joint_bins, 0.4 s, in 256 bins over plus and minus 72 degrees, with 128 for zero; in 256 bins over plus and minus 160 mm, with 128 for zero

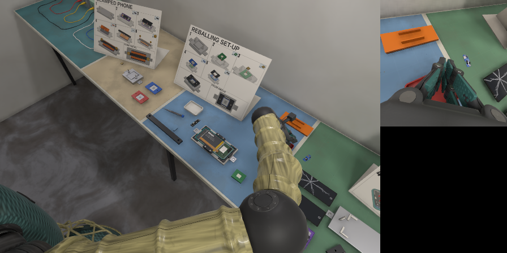R joints 124 54 27 85 66 56 99, 858 -694 43, 36 -57 -74, -84 -54 0, 4. Torso joints 546. Base. Camera 218 -550 856, 52 26 -81, 44 -90 -1

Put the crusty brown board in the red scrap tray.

129 129 128 130 127 129 129 16 128 128 128 128
